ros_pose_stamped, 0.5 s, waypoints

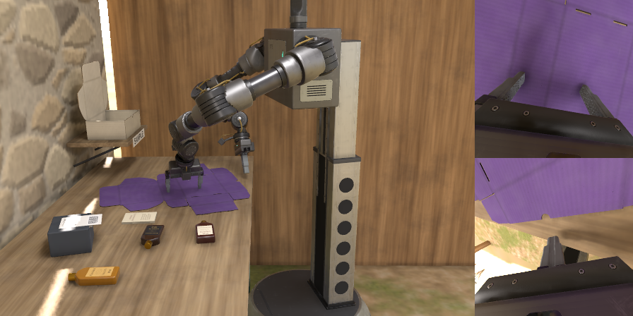R 240 -74 35, -2 43 -90, 5 -90 -43, 0. L 503 5 18, 3 -43 -90, -100 -6 0, 109. Base. Camera 654 1681 617, -20 -94 -28, -98 22 -2
right_pose: {position: {x: 0.2397, y: -0.0737, z: 0.0345}, orientation: {x: -0.975, y: -0.024, z: 0.005, w: 0.219}}
right_gripper: {position: 0.0000}
left_pose: {position: {x: 0.5029, y: 0.0051, z: 0.0181}, orientation: {x: 0.710, y: -0.669, z: 0.161, w: 0.151}}
left_gripper: {position: 0.1094}
base: {forward: 0.0000, left: 0.0000, turn_left: 0.000}

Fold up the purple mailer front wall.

right_pose: {position: {x: 0.2392, y: -0.0736, z: 0.0348}, orientation: {x: -0.976, y: -0.025, z: 0.005, w: 0.218}}
right_gripper: {position: 0.0003}
left_pose: {position: {x: 0.4715, y: 0.0103, z: 0.0110}, orientation: {x: 0.709, y: -0.671, z: 0.158, w: 0.149}}
left_gripper: {position: 0.1100}
base: {forward: -0.0002, left: 0.0000, turn_left: 0.000}
